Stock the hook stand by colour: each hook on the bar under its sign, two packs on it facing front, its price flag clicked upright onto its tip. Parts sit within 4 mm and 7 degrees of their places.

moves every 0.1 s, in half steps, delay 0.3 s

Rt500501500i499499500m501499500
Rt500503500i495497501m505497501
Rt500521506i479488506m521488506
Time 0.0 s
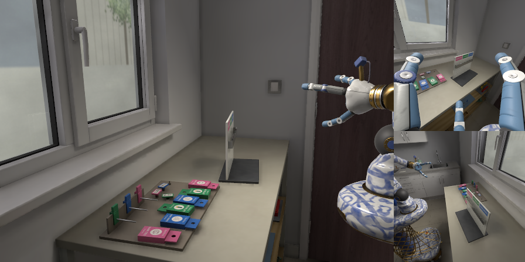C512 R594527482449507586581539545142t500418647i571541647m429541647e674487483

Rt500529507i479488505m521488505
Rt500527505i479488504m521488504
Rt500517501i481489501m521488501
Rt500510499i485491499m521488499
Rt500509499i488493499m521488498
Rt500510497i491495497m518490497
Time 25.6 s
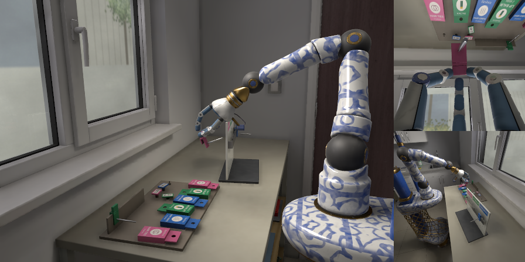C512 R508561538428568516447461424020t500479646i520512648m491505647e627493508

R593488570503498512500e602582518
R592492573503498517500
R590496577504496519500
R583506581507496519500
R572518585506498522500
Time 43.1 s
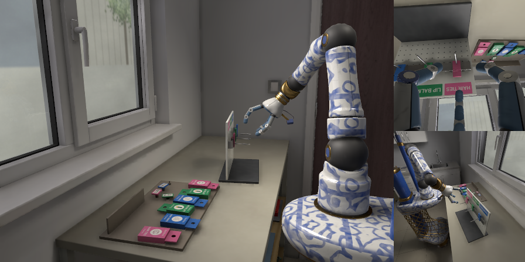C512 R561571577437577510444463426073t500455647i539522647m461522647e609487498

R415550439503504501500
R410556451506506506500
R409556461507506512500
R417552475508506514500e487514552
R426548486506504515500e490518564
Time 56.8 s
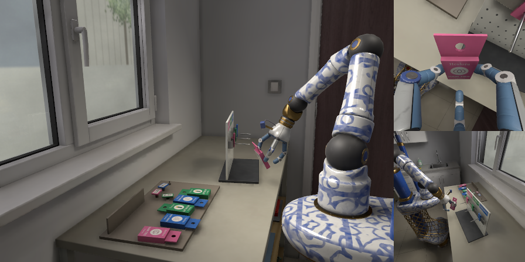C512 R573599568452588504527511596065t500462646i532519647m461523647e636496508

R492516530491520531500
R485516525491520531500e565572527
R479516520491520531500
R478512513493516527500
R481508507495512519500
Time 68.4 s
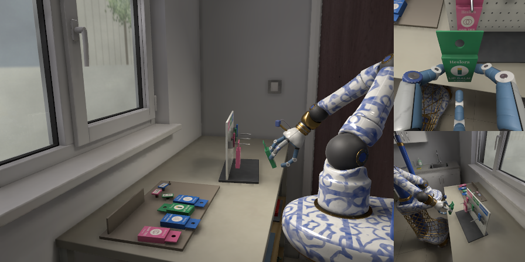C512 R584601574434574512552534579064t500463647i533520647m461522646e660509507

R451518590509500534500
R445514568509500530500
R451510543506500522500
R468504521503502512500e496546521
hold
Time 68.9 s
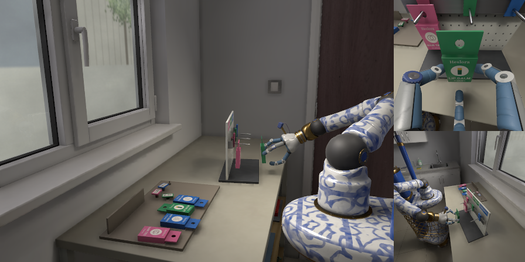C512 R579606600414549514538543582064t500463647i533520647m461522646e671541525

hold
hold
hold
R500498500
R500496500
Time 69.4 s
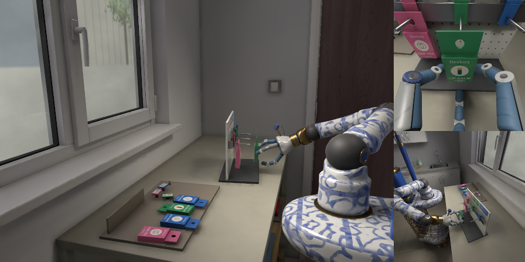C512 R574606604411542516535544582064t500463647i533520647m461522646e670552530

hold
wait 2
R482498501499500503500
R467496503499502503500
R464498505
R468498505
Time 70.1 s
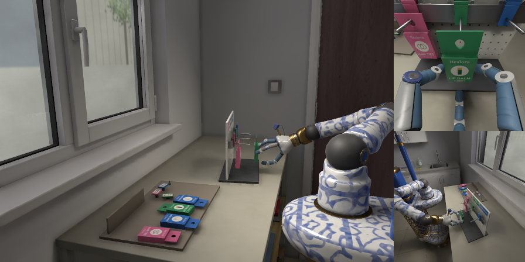C512 R574606604411542516536544582064t500463647i533520647m461522646e670551530

R466498506
R460498507
R457500507
R460500507501502502500
R471502506
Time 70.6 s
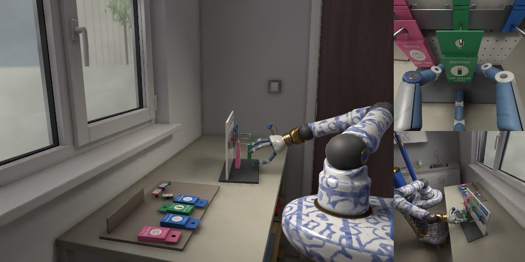C512 R565605605410541516536545582064t500463647i533520647m461522646e666551534

R479502503
R489502502
hold
hold
hold
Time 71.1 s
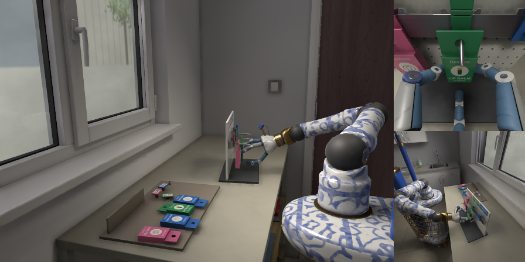C512 R556606607410540517536545582064t500463647i533520647m461522646e662552538

hold
R500500500
R500502500
hold
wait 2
Rt500486500i510506500
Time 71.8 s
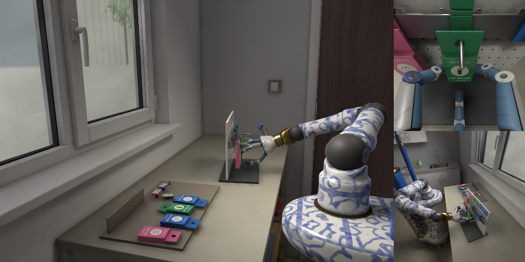C512 R556606607410540517536545582064t500463647i533519647m461522646e661552538

Rt500485500
Rt500484500i511507500
Rt500493499i505504500
Rt500502499i500500499
Rt500506500i497498500
Rt500506500
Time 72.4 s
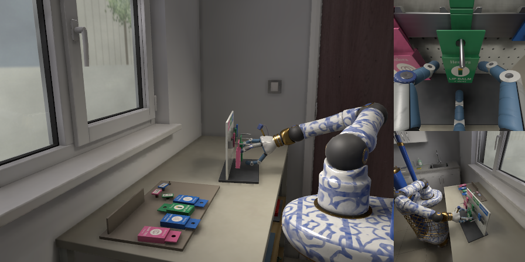C512 R556606607410540517536545582082t500447647i543525647m461522646e661553538

Ri498499500
hold
hold
hold
hold
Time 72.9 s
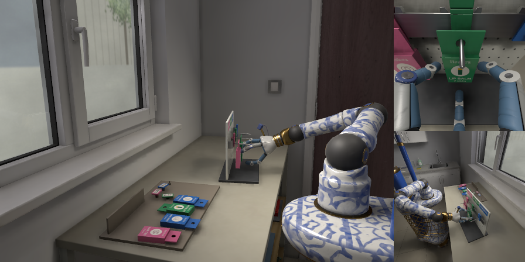C512 R556606607410540517536545582077t500453647i541524647m461522646e661553538

R524498493500498500500t500501500i499499500
R548498487501496497500t500505499i493496499m506497499
R565492473508488490500t500502500i498499500m499500500
R564488459515480486500m499501500e531474463
R558484445519474484500e529466459
R550482435519472482500e525460457
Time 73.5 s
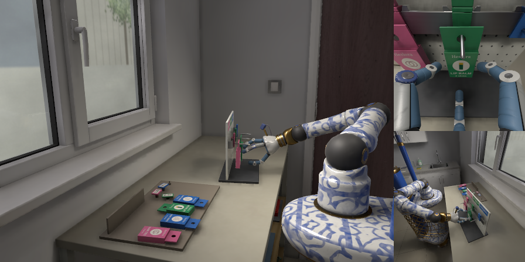C512 R561606606410541516535545582074t500454647i539523647m462522646e664552536

R536482427519470482500e518452459
R523482421519468482500e511452461
R510482415518466483500e505450465
R499482412518466483500e499450468
R488484414516466484500e494452474
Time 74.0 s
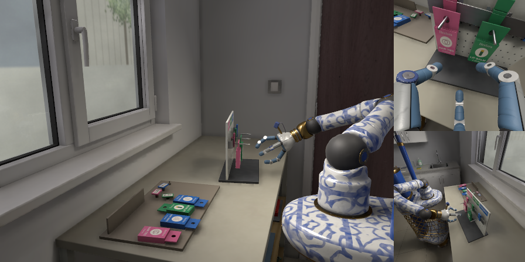C512 R575602591415552506522526594073t500455647i538522647m462523646e671542525

R481486414516466484500e488454477
R475486415516466484500e484456481
R470486415515466486500e482458485
R466488416514464489500
R462490418514464489500
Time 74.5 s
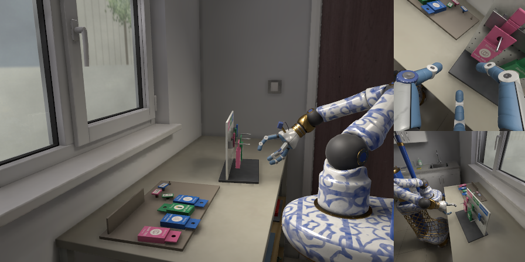C512 R574599569424565492496509600073t500455647i538522647m461523646e671529517

R459490420514464489500
R456490419514464489500
R453490421514464492500
R451490422515464494500e463474513
R449492423515464494500e461478516
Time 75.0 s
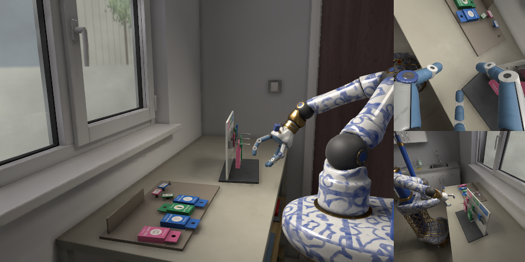C512 R566596547437575480467497594073t500455647i538522647m461523646e665518514

R449492423513464495500e453476519
R448494424514464496500e447474520
R447494427515464498500
R445496428515464498500
R443496427513464499500
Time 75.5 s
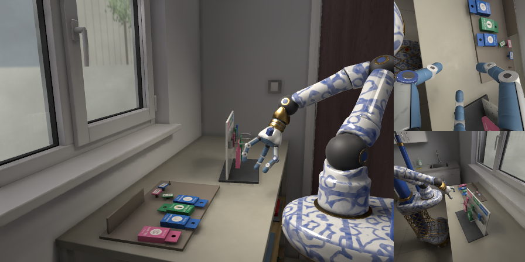C512 R553594527450582473438488578073t500455647i538522647m461523646e654510516

R441496428514464501500
R442496430515464502500
R441498433516464504500
R439500434516464504500
R438500435518466503500
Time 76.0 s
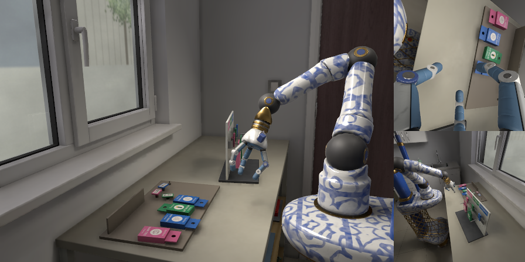C512 R539593508462587470416481551073t500455647i538522647m461523646e635503521

R438500435519466505500
R437502437519466508500
R436502440519468508500
R436504440520468507500
R436506440520468507500e416496469
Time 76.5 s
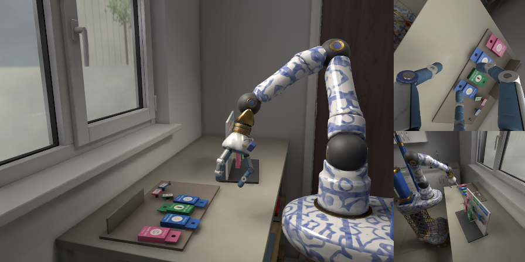C512 R523593490469591474405473519073t500455647i538522647m461523646e612497519

R434508444521468508500e417502470
R433508447523468507500e419506467
R432510448524470509500e420508464
R431512450524470509500
R429516456525470511500
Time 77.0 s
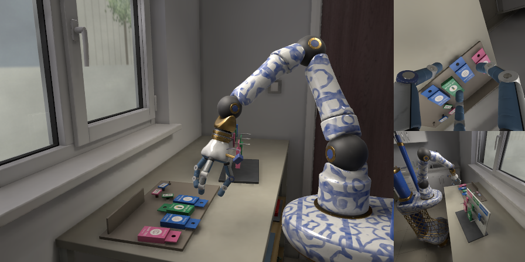C512 R506595476470594482407468485073t500455647i538522647m461523646e590495512

R430520460525470511500
R428524466527472510500
R429528475527474510500
R430534484527474510500
R434538495527474510500
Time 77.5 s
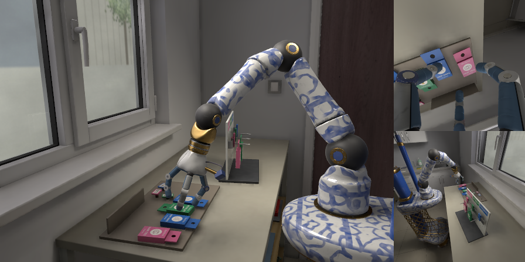C512 R487599464467594494418468453073t500455647i538522647m461523646e569499503

R445536502523478507500
R462528506517484506500e468528489
R480516505e485516498
R494504501502498503500e496504500
R501500502501500502500
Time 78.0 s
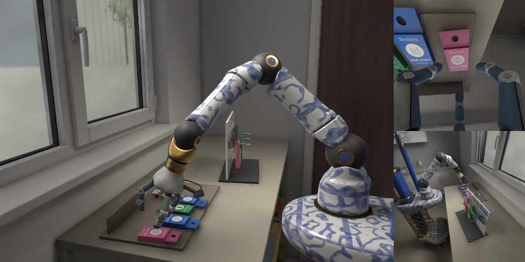C512 R470607461461592507433477429073t500455647i538522647m461523646e553508495

hold
R501502502
R497516502500498500500
R495530503500496500500
R496534505500496500500
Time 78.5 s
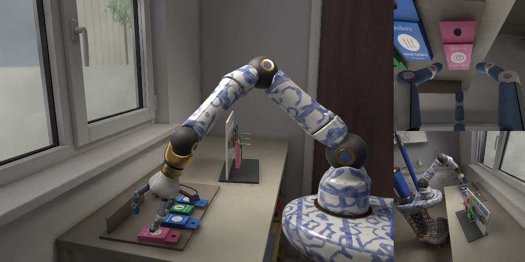C512 R467609461459591510436479426073t500455647i538522647m461523646e551510494

R499530503
R498524501
R500520500
R500510500
hold
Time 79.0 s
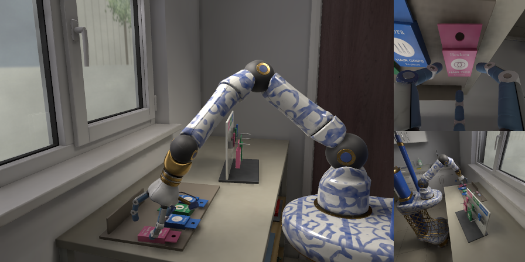C512 R466616462459591509438479425073t500455647i538522647m461523646e548513494

hold
Rt500507500i494496500
R500500500
Rt500506500i495497500
Rt500504500i497498500
Rt500505499i496497499
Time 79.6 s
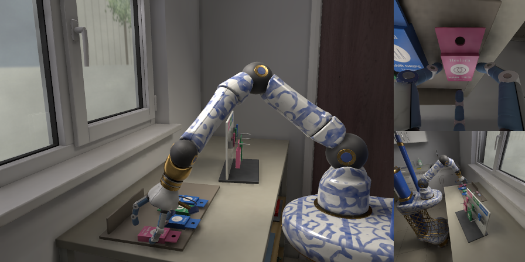C512 R466618462459591509438479425072t500456647i538522647m461523646e547514494

Rt500507499i494495499
Rt500507498i493493498
Rt500507499i492492498
Ri491490497
Ri491488497
hold
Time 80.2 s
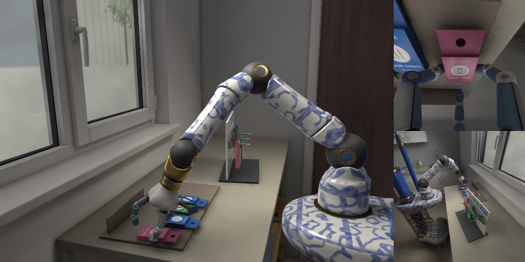C512 R466618462459591509438479425065t500462647i533521647m461523646e547514494

hold
R504478502497502499500
R505456504493506497500
R513440511485514495500
R521440515477522493500
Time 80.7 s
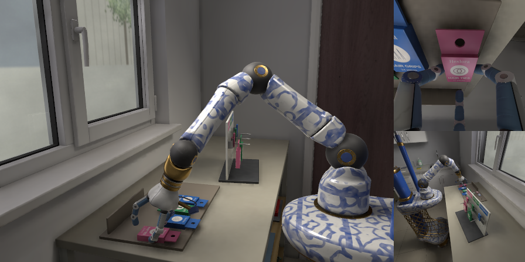C512 R466618462459591509438479425064t500462647i532519647m461523646e547514494

R530444524474526492500e547478547
R536448530473526490500e550480549
R542456535473526490500e554478547
R547462540473528490500e556478543
R551470542474530492500e560480541
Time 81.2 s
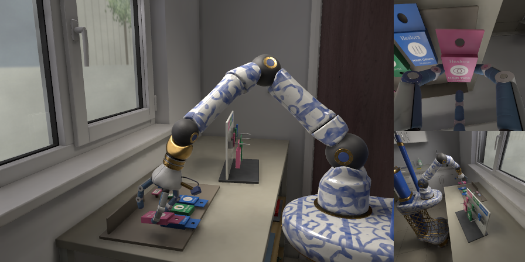C512 R471605465463593501427472438064t500462647i532519647m461523646e555508501

R554476544474530492500
R555478546476530491500
R555480546475530489500
R555484546476530491500
R558488550477532493500
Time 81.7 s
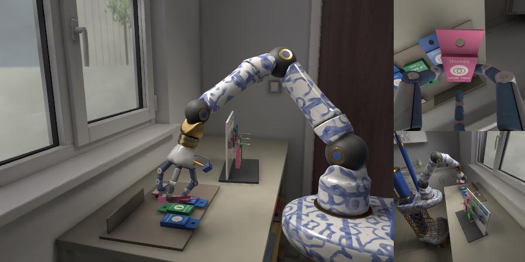C512 R483596475468594488412466466064t500462647i532519647m461523646e571503511

R558490550479532492500
R558492550479532492500
R556494551480534493500
R559494551480534493500
R559494551481534495500e574504519
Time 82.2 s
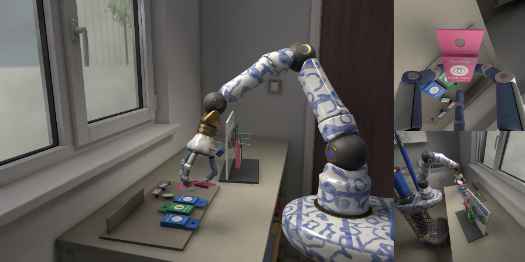C512 R498591486469592477405468499064t500462647i532519647m461523646e589499518

R559496551481534495500e575506516
R559498551482534497500
R559500551482534497500
R560500553483534499500
R558500554483534499500
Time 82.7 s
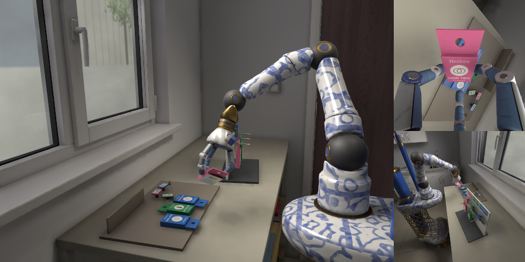C512 R513590499465589471409475533064t500462647i532519647m461523646e608499522

R558502554484536500500
R558504554484536500500
R558504554485536502500
R558504554485534502500
R558506554486534504500
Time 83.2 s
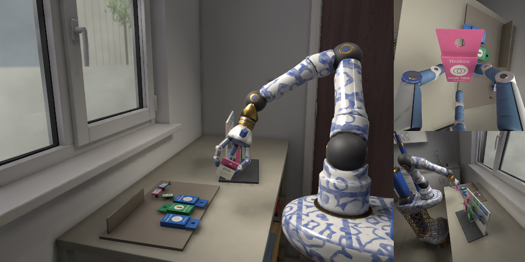C512 R528590513456584470424483563064t500462647i532519647m461523646e628501521

R558506554486536504500
R556506555485536506500
R556508555485536506500
R554510556485534509500
R553510554485534509500
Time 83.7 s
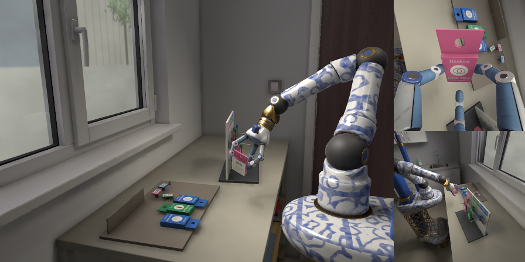C512 R543591527444579475449491586064t500462647i532519647m461523646e646505516

R553512557486534511500
R551512558486534511500e551538484
R549512559484534512500e548540487
R549514559484534512500e544540488
R547516558485532514500
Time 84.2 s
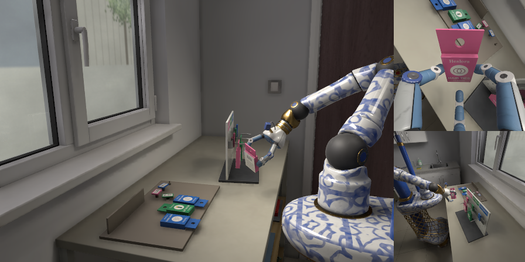C512 R557593542431570484478501598064t500462647i532519647m461523646e661512511

R543516560483532515500
R539518561483532515500
R532522562483530515500
R524524563481530516500
R515526563480530517500
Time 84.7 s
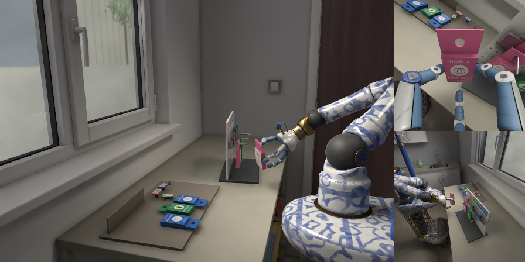C512 R569597557420559496507515599064t500462647i532519647m461523646e672524509

R494528557480530517500
R478528548482528517500
R470524536485524514500
R474518523490518511500
R483508510494510506500
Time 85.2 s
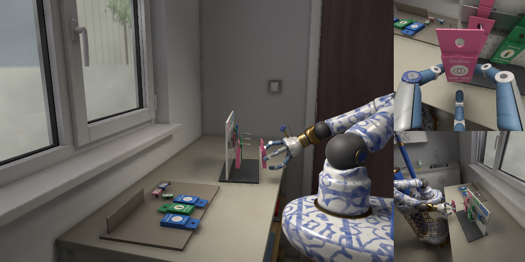C512 R574603574412547509528535589064t500462647i532519647m461523646e677537513

hold
hold
R499500498
R497500499
R483496503
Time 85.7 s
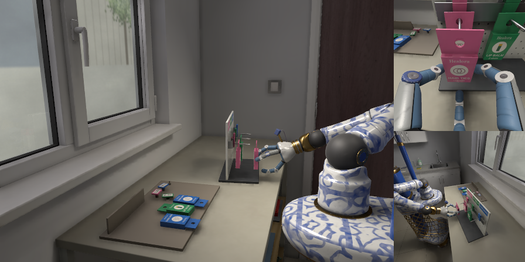C512 R569607580410541517536545582064t500462647i532519647m461523646e677545518

R469494507503498501500
R465496507
R468498505
R468498505
R466500506
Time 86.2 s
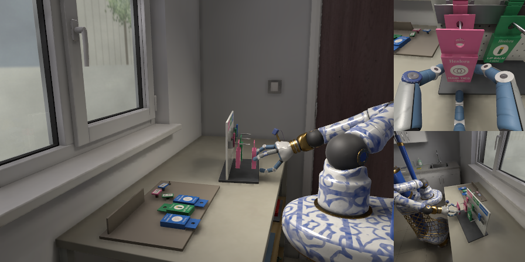C512 R566606580410541517536544582064t500462647i532519647m461523646e676545520

R471502506
R479504503
R489502502
hold
hold
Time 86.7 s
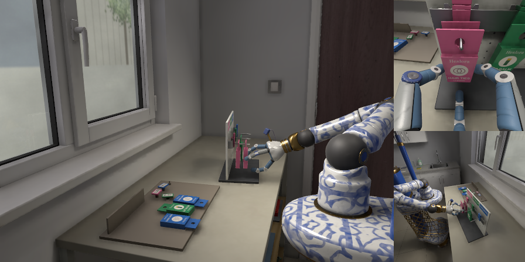C512 R557606582410541517535544583064t500462647i532519647m461523646e672546526

hold
Rt500486499i509505500
Rt500485500i510506501
Rt500484500i511507501
Rt500494500i507505500
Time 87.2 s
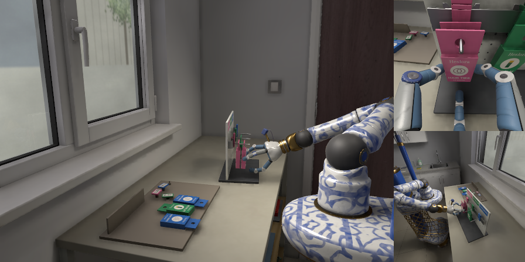C512 R556606582410541517536544583064t500462647i532519647m461523646e671546527

Rt500503500i501500499
Rt500507500i498499499
hold
Ri499499500
Rt500502500i499499500
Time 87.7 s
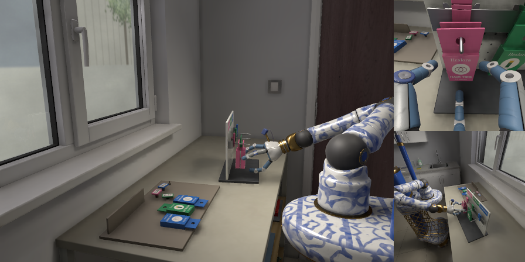C512 R556606582410541517536544583083t500447647i543525647m461523646e671546527

hold
hold
hold
R523500496t500501499i499499500m499500500
R546498491502496499500
R558486484505486497500t500501500
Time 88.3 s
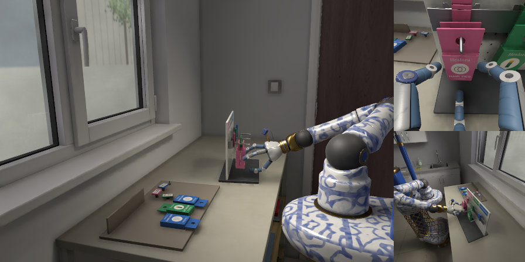C512 R556606582410541517536544583076t500453647i541524647m461523646e671546527

R557476478508474493500e513468467
R542468468510468489500e502456473
R524464458511466487500e493454481
R498462450512464486500
R479464445512464488500
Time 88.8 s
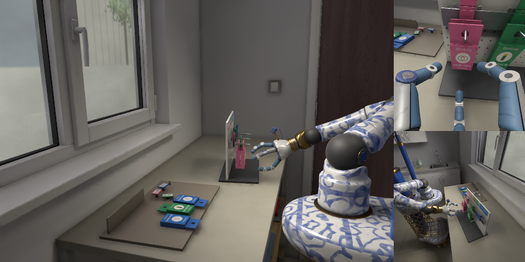C512 R566604579410542511529540587075t500454647i540523647m461523646e675543521

R460466445513464490500
R451470445514466489500
R441474444516466488500
R435476446517466490500
R428478445517468490500
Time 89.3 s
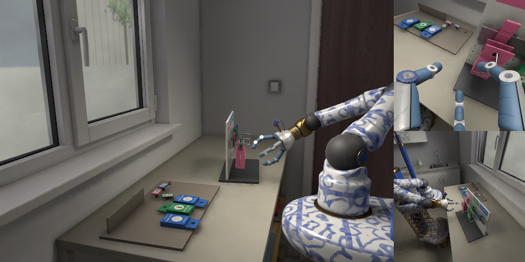C512 R565595566415552489505528596075t500454647i540523647m461523646e670531519

R421480442519470489500
R413482440521472488500
R410486439522476489500e423456520
R408490439522480489500
R407494441522484489500
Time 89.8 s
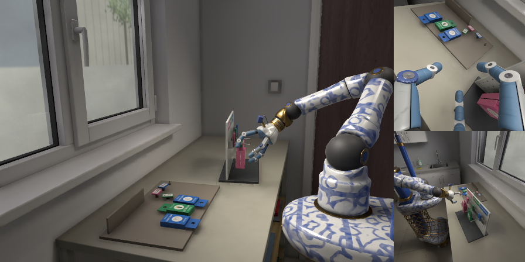C512 R548589551427564475479514597075t500454647i540523647m461523646e656519524

R405498443522490489500
R405504443522494489500
R406512444521500488500
R405520447521504488500
R407530450521508488500
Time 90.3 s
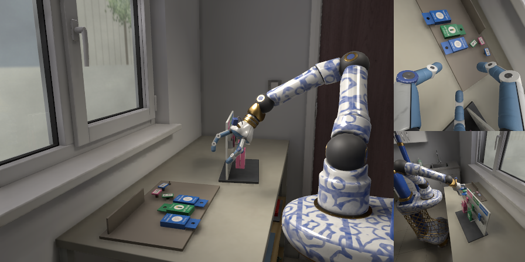C512 R524588536439576477463499593075t500454647i540523647m461523646e632506526

R412540455521510485500
R421554461519512484500
R433564470519514484500e377504446
R455564483515514486500
R473554493513512490500
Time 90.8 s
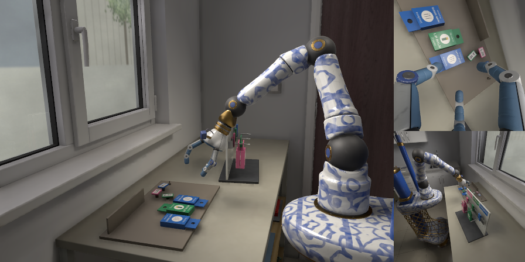C512 R500595523449586493465487593075t500454647i540523647m461523646e598495514

R490534499
R497514502
R502504503502502499500
hold
hold
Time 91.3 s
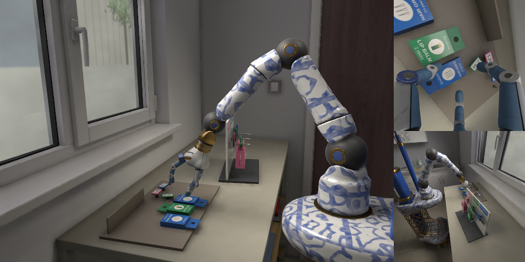C512 R489609518458590507471479593075t500454647i540523647m461523646e575497504

hold
hold
hold
R501502502
hold
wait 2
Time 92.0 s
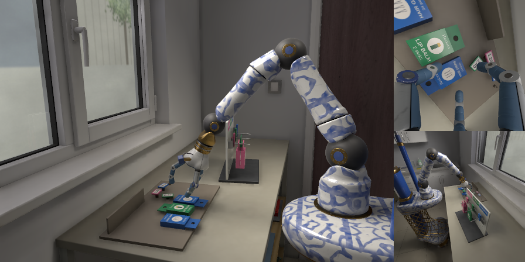C512 R489609518458590508472479594075t500454647i540523647m461523646e574497504

R498516501500498500500
R494530501500496500500
R494534501
R498530501
R500524500
R500520500502500499500
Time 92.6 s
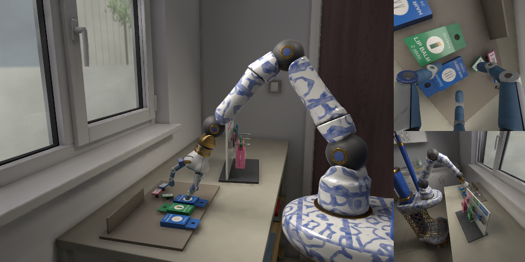C512 R489612519458590507470479593075t500454647i540523647m461523646e572498505

hold
hold
hold
hold
R500500500
